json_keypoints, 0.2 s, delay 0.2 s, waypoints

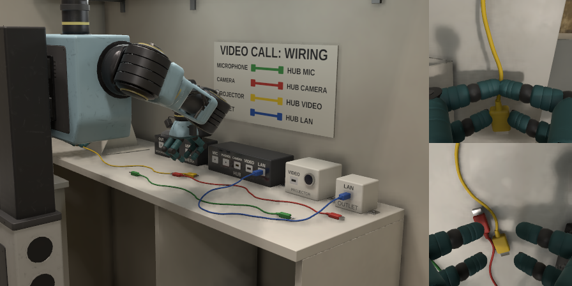R 453 116 897, 0 0 -100, 100 0 0, 28, tips 19 -23 109, 19 22 109, -19 22 108, -19 -22 109. L 328 534 889, 0 0 -100, -100 0 0, 0, tips 19 5 108, 19 -6 109, -19 -16 108, -19 15 107. Base. Camera -564 -1172 1297, 65 73 -20, 75 -66 0
{"right": {"points": [453.8, 116.2, 1016.8, 429.3, 116.4, 896.9, 477.7, 116.3, 896.7], "thumb": [18.6, -22.6, 108.9], "index": [18.6, 22.0, 108.6], "middle": [-18.6, 21.8, 108.2], "ring": [-18.6, -22.0, 108.6]}, "left": {"points": [328.0, 533.6, 1008.7, 317.8, 533.9, 888.8, 337.8, 533.9, 888.7], "thumb": [18.6, 4.5, 107.8], "index": [18.6, -6.1, 109.0], "middle": [-18.6, -15.5, 108.3], "ring": [-18.6, 14.8, 107.3]}, "base": [0.0, 0.0, 0.000]}

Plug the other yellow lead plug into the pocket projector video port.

{"right": {"points": [447.2, 108.9, 1001.8, 422.4, 102.0, 881.9, 471.3, 115.8, 881.7], "thumb": [18.6, -23.4, 109.3], "index": [18.6, 23.6, 109.3], "middle": [-18.6, 23.4, 109.0], "ring": [-18.6, -23.7, 109.4]}, "left": {"points": [328.0, 533.3, 1008.5, 318.1, 533.2, 888.5, 338.5, 533.5, 888.6], "thumb": [18.6, -8.3, 95.9], "index": [18.6, 13.1, 88.9], "middle": [-18.6, 4.3, 91.1], "ring": [-18.6, -3.9, 91.1]}, "base": [0.0, -0.1, 0.000]}
